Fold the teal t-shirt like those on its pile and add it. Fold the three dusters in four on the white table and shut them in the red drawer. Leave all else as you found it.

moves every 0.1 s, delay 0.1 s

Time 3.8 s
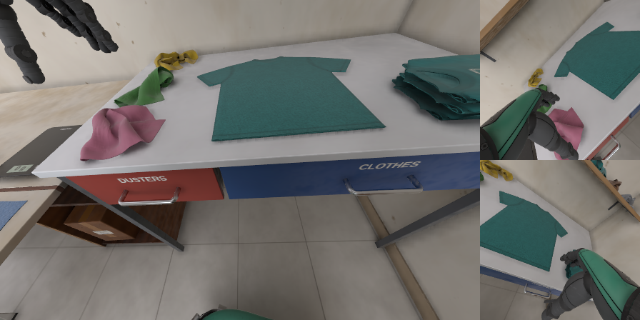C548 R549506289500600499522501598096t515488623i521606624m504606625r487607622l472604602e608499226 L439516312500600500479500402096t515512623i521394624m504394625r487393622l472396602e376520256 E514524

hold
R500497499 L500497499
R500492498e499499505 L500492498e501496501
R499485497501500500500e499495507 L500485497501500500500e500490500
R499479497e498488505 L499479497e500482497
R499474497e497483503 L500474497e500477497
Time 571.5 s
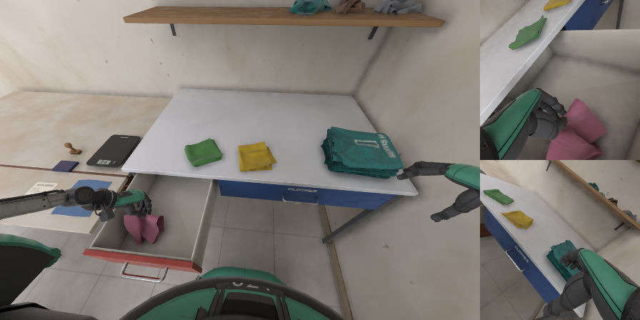C550 R606592293491598515477483596088t515495625i521599625m504598625r487599622l472599605e613538180 L403654309498598479445482419000t519455622i524441626m503444626r487450622l472448609e371541246 E506546

L502514517498500501500
L502513516
L502513516499500500500
L501512516
L501512516
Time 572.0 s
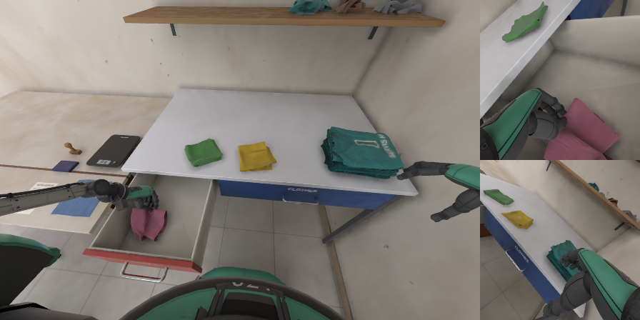C550 R606592293491598515477483596088t515495625i521599625m504598625r487599622l472599605e613538180 L404661317498597476445478420000t519455622i524441626m503444626r487450622l472448609e374550254 E506546

L501511515
L502510514
L502509512501500500500
L502508511502500500500
L501507510503500500500
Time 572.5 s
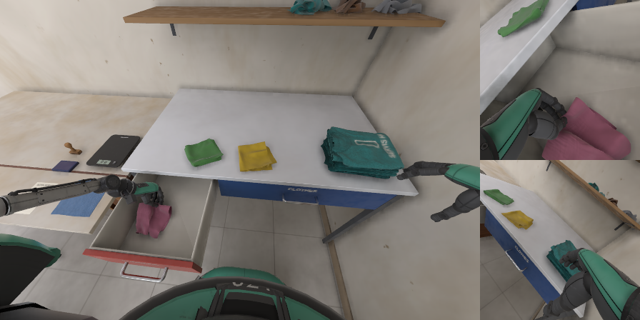C550 R606592293491598515477483596088t515495625i521599625m504598625r487599622l472599605e613538180 L405666324498597476444479420000t519455622i524441626m503444626r487450622l472448609e377557259 E506546

L501507510503500500500
L500506510504500500500
L501506509505500500500
hold
L500501502
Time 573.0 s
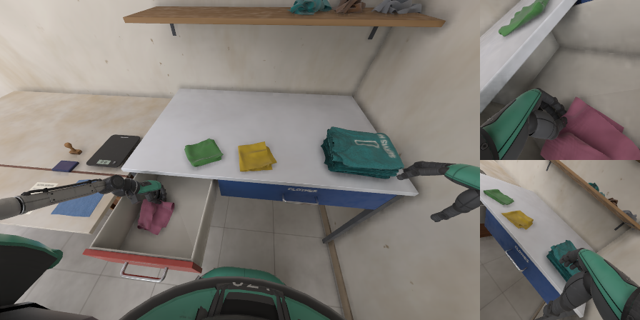C550 R606592293491598515477483596088t515495625i521599625m504598625r487599622l472599605e613538180 L406670329498598482444484419000t519455622i524441626m503444626r487450622l472448609e379560261 E506546

hold
hold
hold
L501501500502500500500t499480490i496518493m502509496r500499500
L501501501504500499500t498491497i497511496m501504498r500496500l500496500
L502501501505500499500t497505501i498503498m501499499r500493500l501494500
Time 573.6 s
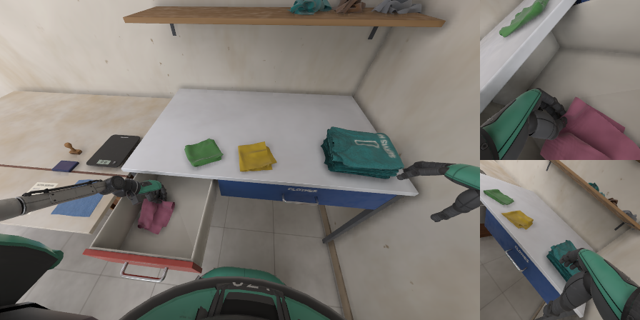C550 R606592293491598515477483596088t515495625i521599625m504598625r487599622l472599605e613538180 L406670330498599484444486418000t519455622i522440626m504444625r487449622l472447609e379561261 E506546

L501501502505500499500t497510502i500501499m500497500r500493499l500493500
L502501502505500500500t496514502i500497499m500494500r500493499l500492500
L502501501505500500500t497510501i500497500m500496500r500496500l500495500
L502500501506500499500t499507501i500495500m500495500r500493500l500494500
L502500501506500499500t500502500i500497500m500498500r500496500
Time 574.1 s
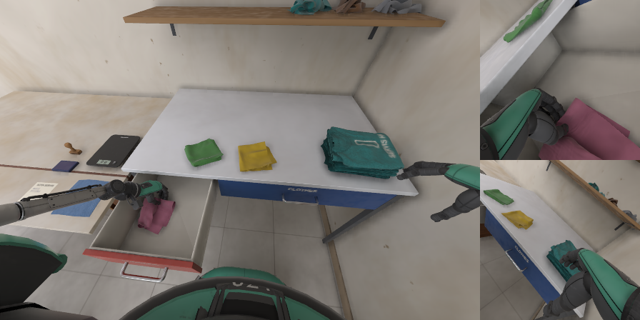C550 R606592293491598515477483596088t515495625i521599625m504598625r487599622l472599605e613538180 L407670331499600493444494417015t515469624i521439625m504439625r487440621l473437609e379561259 E506546

L502500501506500499500t501503500i500495500m500496500r500494500l500495500
L502500502506500499500i500498500r500497500l500497500
L501500502506500499500t500504500i500496500m500495500r500496500l500496500
L501499502506499499500m500497500
L502499502506499499500t500505500i500495500m500496500r500496500l500496500
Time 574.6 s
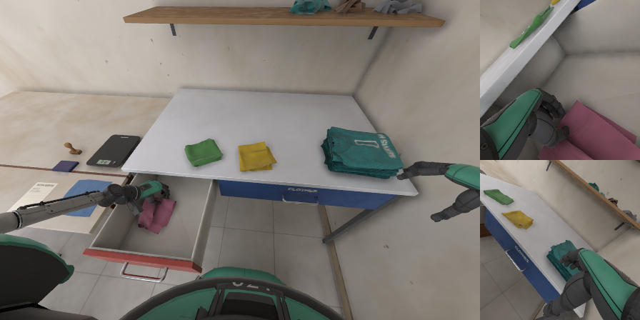C550 R606592293491598515477483596088t515495625i521599625m504598625r487599622l472599605e613538180 L407670332501600504444503417025t515473624i521434625m504433625r487433621l473431609e378563256 E506546

L501499502507500500500
L501500502506500500500
L500499503505500499500t500501500
L500499504505500499500
L499498502505500500500
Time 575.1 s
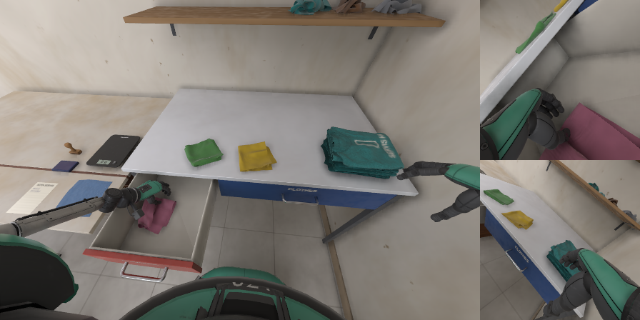C550 R606592293491598515477483596088t515495625i521599625m504598625r487599622l472599605e613538180 L408670334502599513444512418032t515477624i521429625m504430625r487429621l473428609e379567251 E506546

L500493497
L499487494500501500500
L498482490498502500500
L499479486497504501500
L500478484495506501500
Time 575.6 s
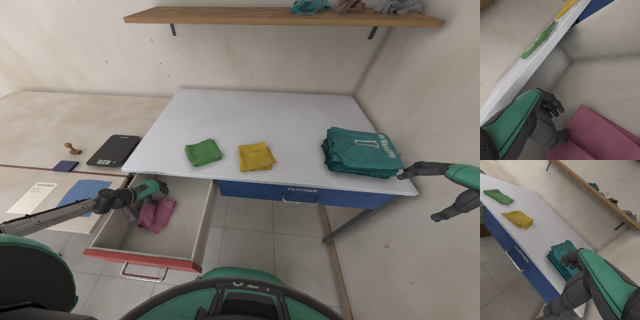C550 R606592293491598515477483596088t515495625i521599625m504598625r487599622l472599605e613538180 L408665332502599515443513419032t515477624i521429625m504430625r487429621l473428609e377564248 E506546

L500478483494508501500
L500479481493510501500
L500479479493510501500
L500478478493510501500
L500479478494510501500
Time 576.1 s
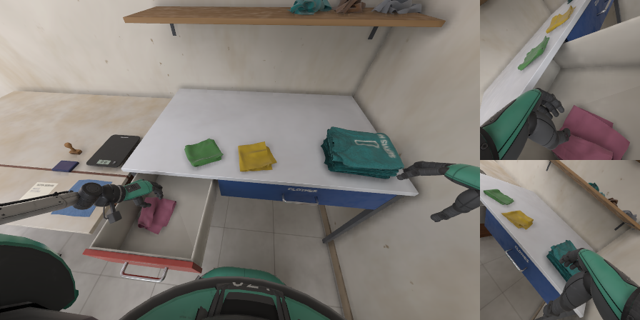C550 R606592293491598515477483596088t515495625i521599625m504598625r487599622l472599605e613538180 L408654322501600505431504428032t515477624i521429625m504430625r487429621l473428609e372550248 E506546

L500486485
L500495493498503500500
hold
L500500501
hold
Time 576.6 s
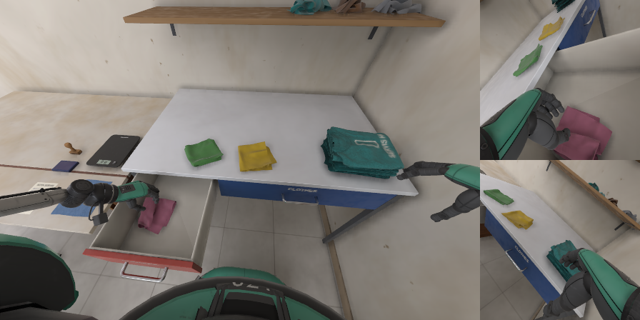C550 R606592293491598515477483596088t515495625i521599625m504598625r487599622l472599605e613538180 L408649316500600500425500433032t515477624i521429625m504430625r487429621l473428609e371542247 E506546

hold
L500504496500507500500t500501500i500499500m500499500r500499500l500499500
L499508492499514501500t500502500i500498500m500498500r500498500l500498500
L499510489499518502500l500498500
L498510490499519502500t500502500i500498500m500498500r500498500l500497500
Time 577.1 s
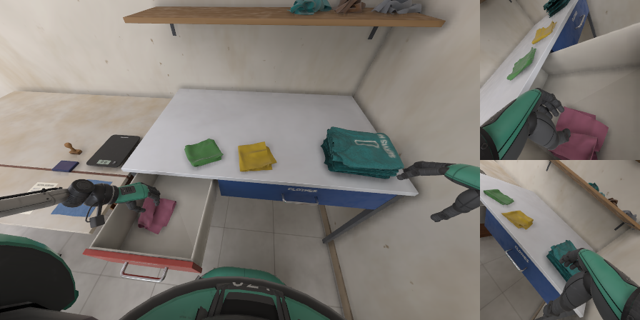C550 R606592293491598515477483596088t515495625i521599625m504598625r487599622l472599605e613538180 L407651315499600499418499443035t515478624i521428625m504429625r487428621l473426609e371544247 E506546

L498511490499519502500
L498511491500519501500t500502500i500498500m500498500r500498500l500498500
L498511492500519501500
L498511493499518501500m500498500r500498500
L497511494499516501500t500501500
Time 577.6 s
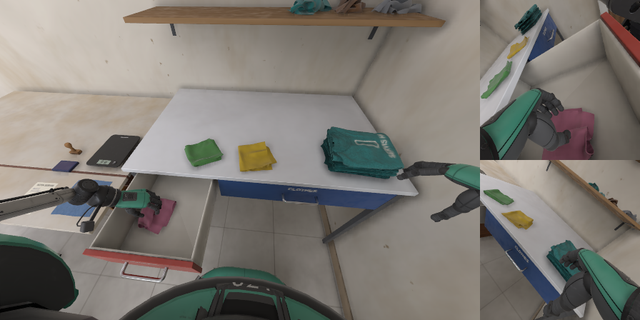C550 R606592293491598515477483596088t515495625i521599625m504598625r487599622l472599605e613538180 L406657310496600499404496473039t515480624i521426625m504426625r487426621l473424609e372550248 E506546

L497512494500513501500l500499500
L496512494500512500500
L495513494500512500500t500501500i500499500
L495512496500512500500
L496512497500511500500
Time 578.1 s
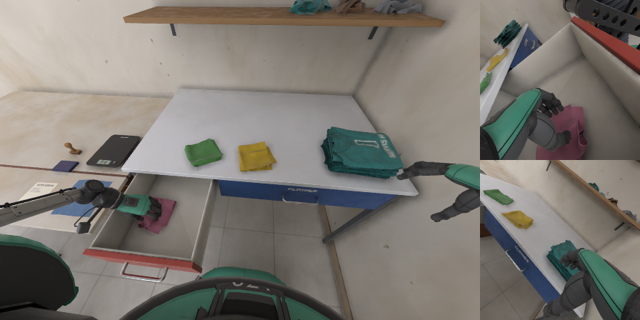C550 R606592293491598515477483596088t515495625i521599625m504598625r487599622l472599605e613538180 L404663307495600500400495495041t515481624i521425625m504425625r487425621l473423609e374557249 E506546

L498511499
L499511499500503500500
L500511499
L500510500
L501509500
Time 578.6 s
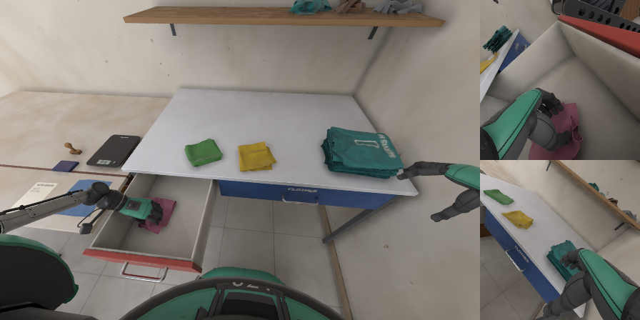C550 R606592293491598515477483596088t515495625i521599625m504598625r487599622l472599605e613538180 L403669306496600500400496504042t515481624i521425625m504425625r487425621l473423609e377563251 E506546

L500507500
L500506500
L500505500
L500504500
hold
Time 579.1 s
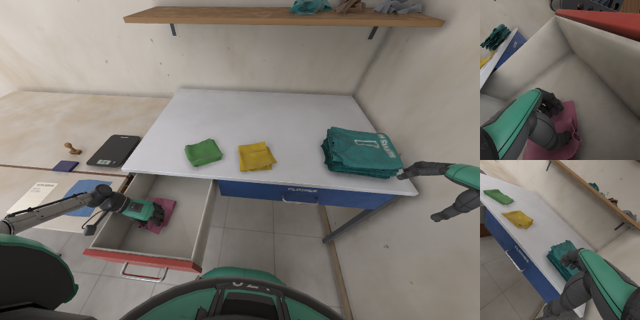C550 R606592293491598515477483596088t515495625i521599625m504598625r487599622l472599605e613538180 L403672306496600500400496504042t515481624i521425625m504425625r487425621l473423609e378567251 E506546

L500501500
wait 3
L500501500
L501502500
L501503500
hold
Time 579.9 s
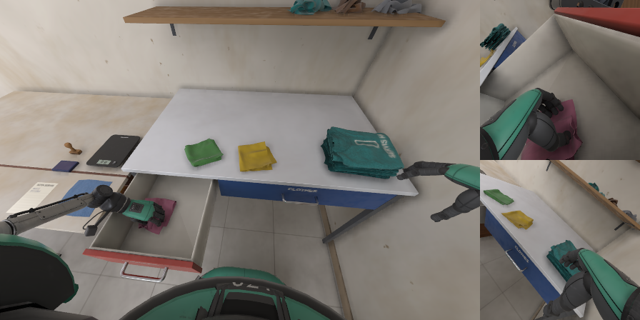C550 R606592293491598515477483596088t515495625i521599625m504598625r487599622l472599605e613538180 L403673307495600500400495504042t515481624i521425625m504425625r487425621l473423609e379567252 E506546

Lm500499500
hold
L500502500
Lt501500501i499500501m500498501
hold
Li499499501
hold
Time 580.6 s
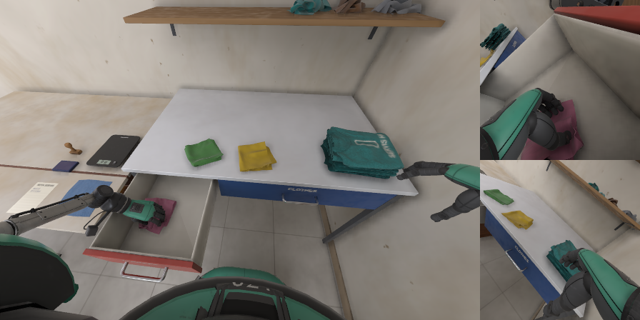C550 R606592293491598516477483596088t515495625i521599625m504598625r487599622l472599605e613538180 L404673307496600500400496504041t515481625i521425626m504425625r487425621l473423609e379568252 E506546

Lm501498501
L500503500t500501499
L500504500i500498500
Lm500497501
hold
Li500498500
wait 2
Lt500503500i500495500m499493501r500497500l499497500
Lt500504500i500493500m499492501
Lt500506500i500491500m499490501r500495500l500495500
L500504499500499500500r500498500l500498500
Lt499507501i501491500m500489501r500496500l500496500
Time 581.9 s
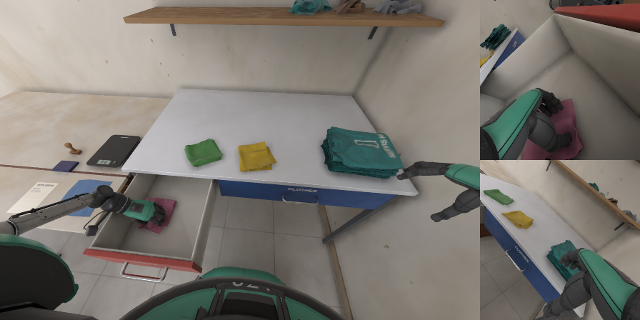C550 R606592293491598516477483596088t515495625i521599625m504598625r487599622l472599605e613538180 L404673307496600500400496504049t515485624i521421625m504422625r487421621l472419609e379568252 E506546

hold
L501503499t499508500i501490500m500488501r500495500l500497500
Li500492500m500490501l500497500
Lt500507499i500491499m500489500r500495500l500495500
Lt501504500i500492499m500488500r500494500l501497500
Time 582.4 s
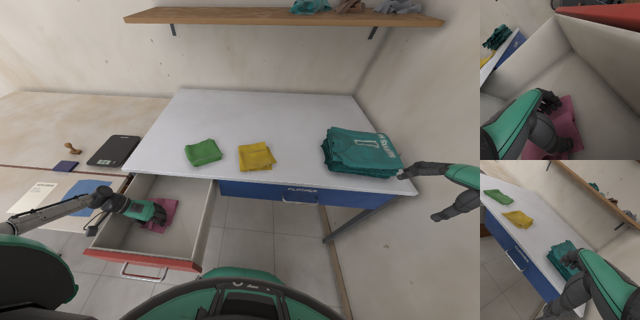C550 R606592293491598516477483596088t515495625i521599625m504598625r487599622l472599605e613538180 L404673307497600500400497503068t514494624i521411625m504412625r487416621l472414609e379568252 E506546

Lt501501500l501498500
L500503499500501500500t501501500i500495500m500491500r500495500l500496498
Lt500501500i500498500
Lt500504500i500498500m500493500r501495500l499493498
Lt500503500m500495501
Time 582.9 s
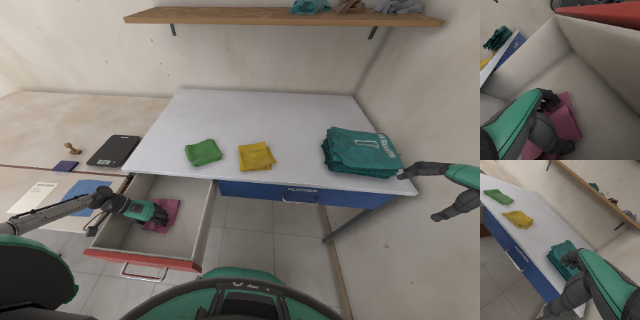C550 R606592293491598516477483596088t515495625i521599625m504598625r487599622l472599605e613538180 L404674307498600501400498504081t515498624i521401624m504402624r487408621l473410609e379569252 E506546

Lt500503500i499499501m500495501r500496500l499494498
Lt500503500r500497500l500497499
Lt500503500m500496501r500497500l500497499
Lt500504500m500495500r500497500l500497499
Lm500496500
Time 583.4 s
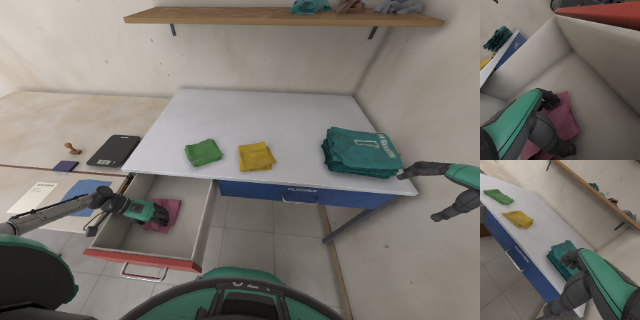C550 R606592293491598516477483596088t515495625i521599625m504598625r487599622l472599605e613538180 L404674307498600501400498504089t515503624i521400625m504399625r488403621l472403606e379569252 E506546

hold
Li501501501m500498501
Lm500499501
Lm500500501
L500503499499500501500
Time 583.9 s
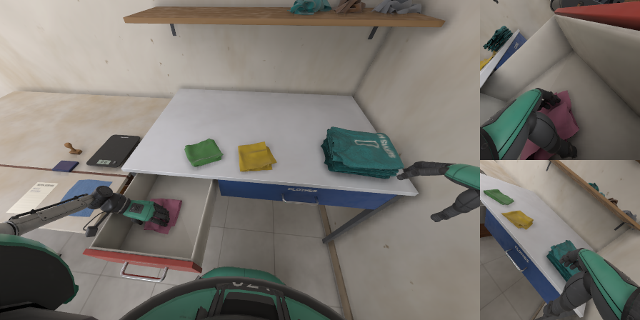C550 R606592293491598516477483596088t515495625i521599625m504598625r487599622l472599605e613538180 L404674307498600501400498504093t515506624i521400626m504397625r488401622l472400605e379569252 E506546

Li500501500m499501501
hold
L500498499500500502500t500498500m500499500r500502500l500502501e497493502
L501488499500500503500t500493501i500501500m500501500r500503500l500503501
L502482500500500504500t500498500m500501499r500501500l500499500
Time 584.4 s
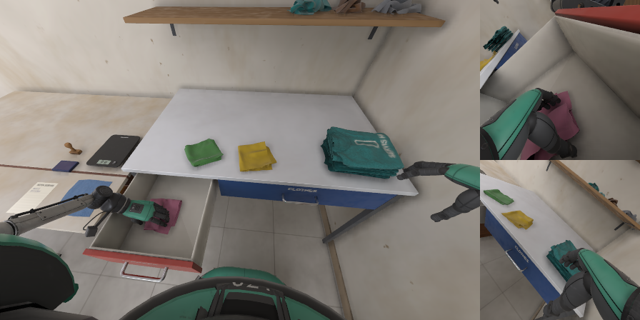C550 R606592293491598515477483596088t515495625i521599625m504598625r487599622l472599605e613538180 L404673306498600500400498503091t515505624i521401626m504398626r488402621l472401605e379568252 E506546

L503482500500500504500i500502500m500504500l500499500
L504488500t500499500i500503500m500505500r500503500l500502501
L503494499t500498500i500503499m500506500r500503500l500502501
L503498500t500495500i500503499m500505500r500505500l500505502
L503499499500500499500i500504500m500505500r500504500
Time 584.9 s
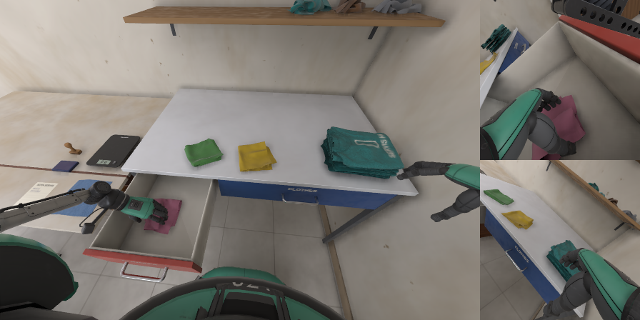C550 R606592293491598516477483596088t515495625i521599625m504598625r487599622l472599605e613538180 L405667306493600501400493503081t515501625i521405625m504405625r488405621l473405607e376561251 E506546

L505499499t500496500i500506500m500505500r500505500l500504502
L505499498500500499500t500496500m500505500r500504500
L504500498t500496500i500505500m500505500r500505500l499503501
L504500499499500499500t500496500i500504500m500505500r500504500
L504500499t500496500i500505500m500505500r500505500l500505500
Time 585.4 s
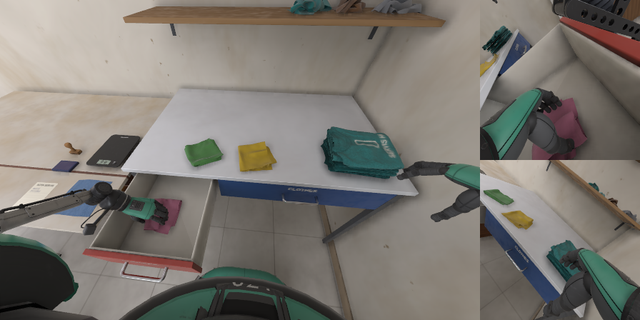C550 R606592293491598515477483596088t515495625i521599625m504598625r487599622l472599605e613538180 L408666306495600500400495503068t515495624i521412625m504412625r488412621l472411609e376561251 E506546

L504500499500500498500t500496500i500505500m500505500r500505500
L503500498t500496500i500505500m500505500r500505500l500503499
L503501499500500497500t500496500i500504500m500504500r500504500l500502500
L503502499500500497500t500496500i500504500m500505500r500504500l500504500
L503505499500500496500t500496500i500503500
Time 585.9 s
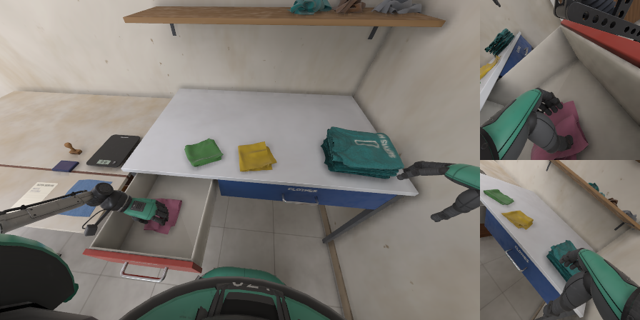C550 R606592293491598515477483596088t515495625i521599625m504598625r487599622l472599605e613538180 L410667305498600500400498504055t515489624i521420625m504419625r488419621l473417609e376562251 E506546

L502506499500500497500t500496500i500504500m500504500r500504500l500504500
L501506499500500497500t500496500
L501507499500500497500t500499500i500501500m500501500
L500508500500500497500t500492499i500504499m500502499
L500509500500500497500t500499500i500501500m500501500
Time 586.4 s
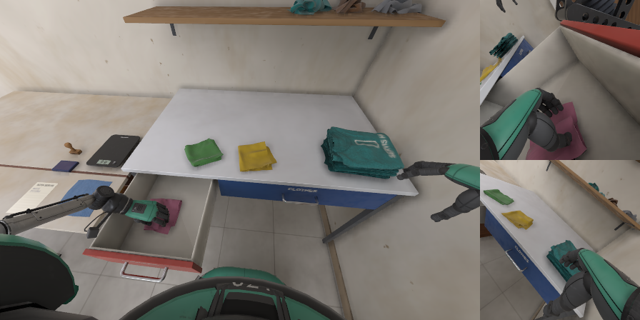C550 R606592293491598515477483596088t515495625i521599625m504598625r487599622l472599605e613538180 L411670305504600500400504504046t515484624i521424625m504424625r488423621l473421609e378565251 E506546

L500510500500500498500t500494499i500503500m500502500
L500510500500500498500t500502500i500499500m500499500
L500508500500500498500t500501500i500499500m500499500
L499505500500500498500t500505500i500496500m500497500r500498500l500498500
Lt499506501
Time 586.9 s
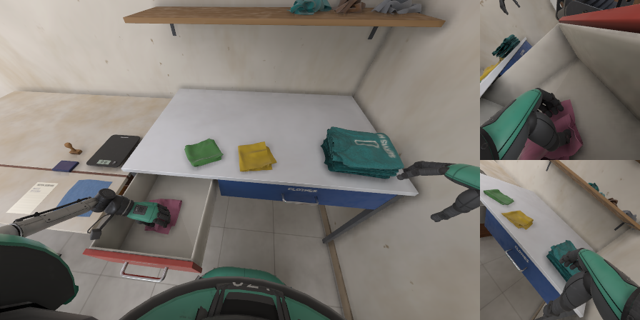C550 R606592293491598516477483596088t515495625i521599625m504598625r487599622l472599605e613538180 L410674305508600500400508503040t516480624i521425625m504424625r488424621l473421609e380570251 E506546

L499505500t499510501i500496500m500496500r500496500l500496500
L498504500500500500500t499511501i500497500
L497505500t499514501i500496500m500496500r500496500l500496500
L496505499500500501500t498515501m500497500
L496505499t498517500i500496500m500496500r500496500l500497500
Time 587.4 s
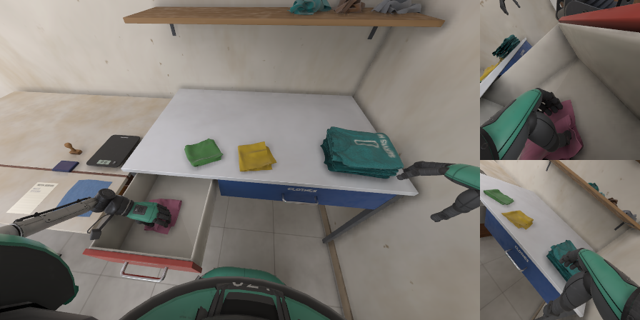C550 R605592293491598516477483596088t515495625i521599625m504598625r487599622l472599605e613538180 L410673305508600500400508503048t516482624i521419625m504419625r488419621l473416609e380570251 E506546

L495505499t499518500i500497500l500498500
L495505499t500517499i500497500m500497500r500497500l500497500
L495505499499500500500t501516499i500497500m500497500r500497500
L496505499t502515499i500495500m500495500r500495500l500496499
L496505499t502512499
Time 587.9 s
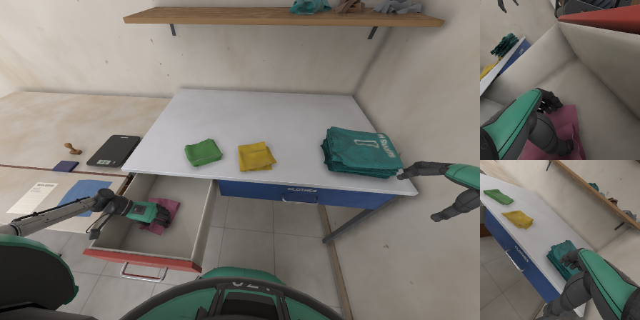C550 R605592293491598516477483596088t515495625i521599625m504598625r487599622l472599605e613538180 L409673305505600500400505503069t513498624i521414625m504414625r488414622l473411609e379569251 E506546

Lt503510499i500495500m500495500r500495500l500496499
L496504499i500497500m500497500r500497500
L496504499500500499500i500496500m500496500r500496500l500497499
L496504499t503503500
L497504498i500496500m500496500r500496500l499497499
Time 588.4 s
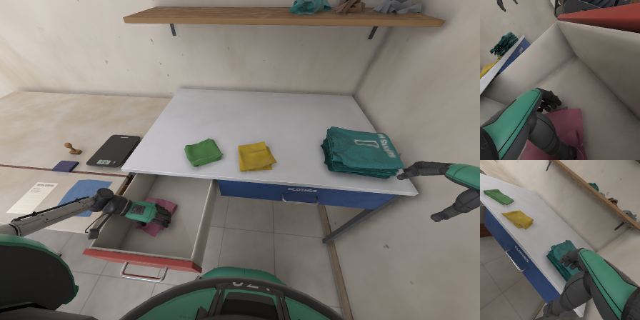C550 R605592293491598516477483596088t515495625i521599625m504598625r487599622l472599605e613538180 L408674305505600500400505503085t514507623i521408625m504408625r488407622l473406607e379569251 E506546

L497504498499500499500t503501501
Li500496500m500496500r500496500l500497499
Ll500498499
L498504499t503500500
L498504499500500499500t503500500
Lt503499500
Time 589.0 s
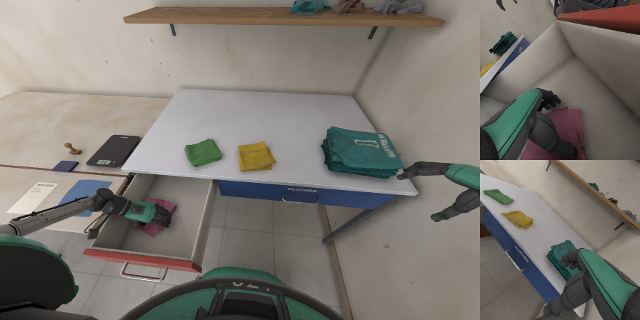C550 R605592293491598516477483596088t515495625i521599625m504598625r487599622l472599605e613538180 L407674305504600500400504503089t515507624i521403625m504403625r488402622l473403606e379569251 E506546

L499504498
hold
Lt502498501
hold
L500504498
L504504498t502497501
L509504498
L512503498
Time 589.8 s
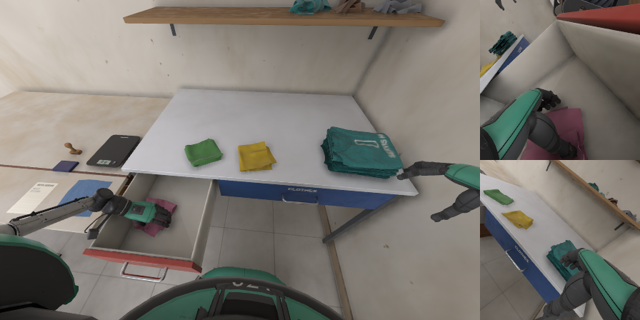C550 R605592293491598516477483596088t515495625i521599625m504598625r487599622l472599605e613538180 L407674305503600501400503503089t515507624i521402625m504403625r488402622l473404606e379569251 E506546

L513503498499500498500t503493501
L511503498t502491501
L509503498t502490501
L507502499t501490502
L505501499t501489502i500501500m500501500r500501500
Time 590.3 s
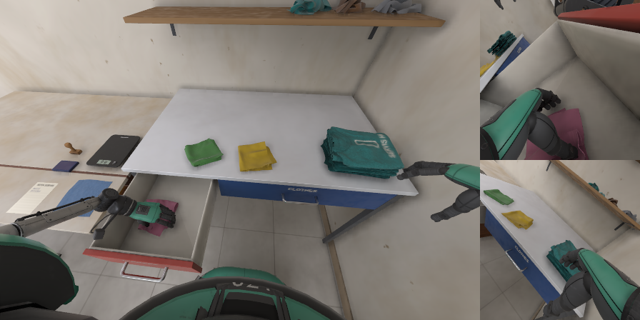C550 R606592293491598516477483596088t515495625i521599625m504598625r487599622l472599605e613538180 L412674305503600500400503503090t516507623i521402625m504403625r488402622l473404606e379569251 E506546

L503497499500500499500t500489502
L501491499500500500500t499494501r500502500l500501500
L500487499500500501500t499495500i500503500m500502500r500507500l500504502
L499486500500500501500t499501499i500504500m500503500r500503500l500501501
L499491499500500501500t499500500i500503501m500502501r500505500l499502501
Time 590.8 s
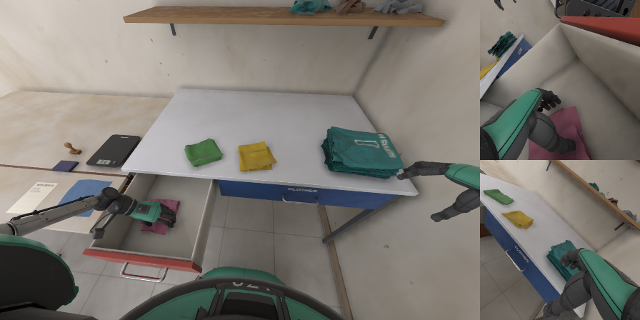C550 R606592293491598515477483596088t515495625i521599625m504598625r487599622l472599605e613538180 L413671305503600500400503503079t516498625i521404625m504404625r488405622l473407608e378566250 E506546

L498496500t499493500i500505501m500504500r500504500l500503501
L497499500t499499500i500503500m500504500r500502500l500501500
L496500501t500495500i500503500m500501500r500502500l500501500
L496500500500500501500t500502499i500499499m500502500r500502500
L496500500t500498500i500503500m500505500r500504500l500503501
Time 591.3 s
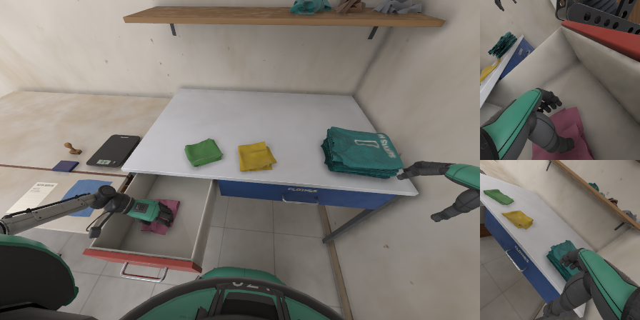C550 R606592293491598515477483596088t515495625i521599625m504598625r487599622l472599605e613538180 L412668305502600500400502503070t515494625i521410626m504409625r488410622l473409608e377564250 E506546

L496500500t500498500i500504500m500505500l500503501
L496500500t500496500i500505500m500505500r500505500l500505501
L496500500i500504500m500505500
L495500500t500497500i500504500m500505500r500505500l500504500
L496500500500500501500t500496500i500505500m500505500r500504500l500503500
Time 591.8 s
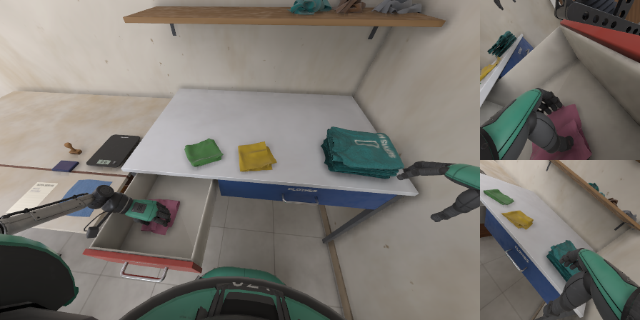C550 R606592293491598515477483596088t515495625i521599625m504598625r487599622l472599605e613538180 L410668305501600500400501503061t515491625i521415625m504415625r488416622l473415610e377564250 E506546

L497500500t500496500i500505500m500505500r500505500l500503500
L497500500t500496500i500505500m500504500l499503500
L496501500500500499500t500496500i500505500m500505500r500504500l499503500
L496502500t500496500l500503500
L497503500t500496500i500504500m500504500r500504500l500503500
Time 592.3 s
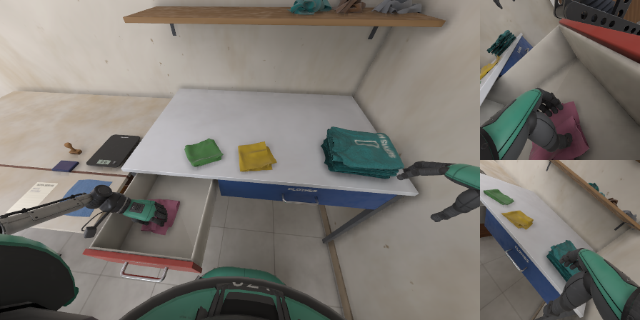C550 R606592293491598515477483596088t515495625i521599625m504598625r487599622l472599605e613538180 L408669305500600500400500503048t515485625i521422626m504422625r488423622l472420610e377564250 E506546

L497504500500500499500t500496500l500503500
L498504500t500494499i500504499
L499505500t501489498i500507499m500504499l500502500
L500507500t500499500i501500500m500501500e503504504
L500508500i500498501
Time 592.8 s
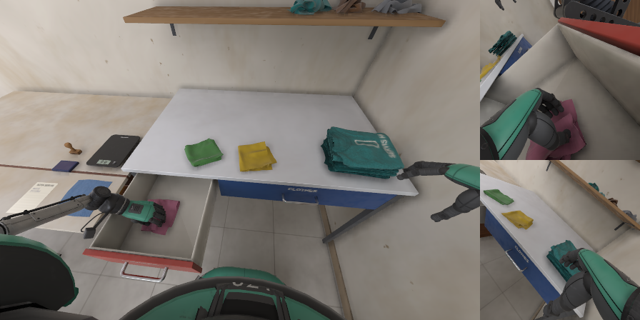C550 R606592293491598515477483596088t515495625i521599625m504598625r487599622l472599605e613538180 L407671305502600500400502503034t515477624i521429625m504427625r488426622l472424610e378566250 E506546

L500508501
L501507500m500499500
L500506500t500503500i500498500m500497500r500498500l500498500
Lt499504500i500497500m500496500r500497500l500497500
Lt499505500i500496499m500496500
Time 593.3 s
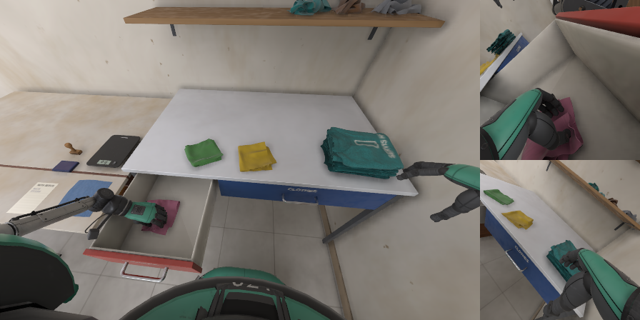C550 R606592293491598516477483596088t515495625i521599625m504598625r487599622l472599605e613538180 L407674305502600500400502503037t515478624i521427626m504427625r488426622l473424610e379568252 E506546

Lt499506501
Lt499508501i500495500m500496501r500498500l500498500
Lt499510501i500495501m500495501r500498500
Lt499510501m500495501
Lt499510500
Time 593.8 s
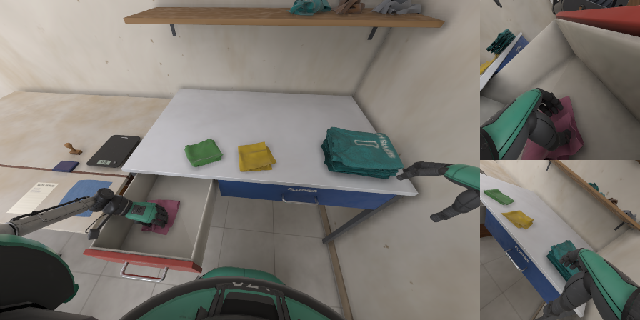C550 R605592293491598516477483596088t515495625i521599625m504598625r487599622l472599605e613538181 L407674305501600500400501503043t515480624i521422625m504423625r488422622l473420610e379568252 E506546

Lt499512500i500497500m500495500r500498500l500497500
Lt499513500i500496499m500495500r500497500
Lt499513500m500495500
Lt500512500m500496500
Lt500513500i500497500m500495500r500497500l500497500
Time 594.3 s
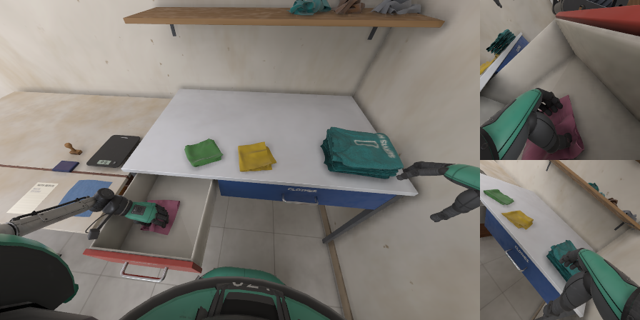C550 R605592293491598516477483596088t515495625i521599625m504598625r487599622l472599605e613538180 L407674305502600501400502503054t515486624i521418625m504418625r488419622l473417610e379568252 E506546

hold
L498504499499500500500t501513500m500494501r500496500l500496500
Lr500497500
Lt502511499i500497500m500494500r500495500l500498500
L499503499t502508499l500498499
